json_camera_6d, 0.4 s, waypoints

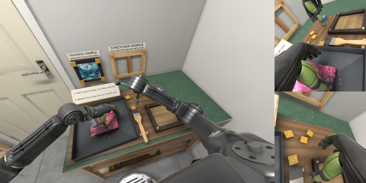R 14 37 648, 0 71 70, 29 -67 68, 75, tips 15 2 124, 24 92 126, 6 92 126, -10 40 66, -22 39 59. L -138 155 563, 23 71 67, -51 67 -54, 80, tips 15 0 124, 21 -94 126, 5 -94 126, -12 -95 122, -28 -96 107. Base. Camera 1429, 0 -71 -71
{"right": {"position": [0.014, 0.037, 0.648], "rotation": [-0.956, -0.204, 0.209, 0.292, -0.669, 0.683], "gripper": 0.075, "thumb": [0.015, 0.002, 0.124], "index": [0.024, 0.092, 0.126], "middle": [0.006, 0.092, 0.126], "ring": [-0.010, 0.040, 0.066], "little": [-0.022, 0.039, 0.059]}, "left": {"position": [-0.138, 0.155, 0.563], "rotation": [0.830, 0.218, -0.514, -0.511, 0.668, -0.542], "gripper": 0.080, "thumb": [0.015, 0.000, 0.124], "index": [0.021, -0.094, 0.126], "middle": [0.005, -0.094, 0.126], "ring": [-0.012, -0.095, 0.122], "little": [-0.028, -0.096, 0.107]}, "base": [0.000, 0.000, 0.000]}

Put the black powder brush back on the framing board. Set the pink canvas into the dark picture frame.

{"right": {"position": [-0.067, 0.054, 0.631], "rotation": [-0.965, -0.186, 0.184, 0.261, -0.675, 0.690], "gripper": 0.075, "thumb": [0.015, 0.002, 0.124], "index": [0.024, 0.092, 0.126], "middle": [0.006, 0.092, 0.126], "ring": [-0.010, 0.040, 0.066], "little": [-0.021, 0.039, 0.059]}, "left": {"position": [-0.215, 0.154, 0.562], "rotation": [0.953, -0.117, -0.280, -0.102, 0.745, -0.659], "gripper": 0.080, "thumb": [0.015, 0.000, 0.124], "index": [0.021, -0.095, 0.125], "middle": [0.005, -0.094, 0.126], "ring": [-0.013, -0.094, 0.122], "little": [-0.028, -0.096, 0.106]}, "base": [0.000, 0.000, 0.000]}
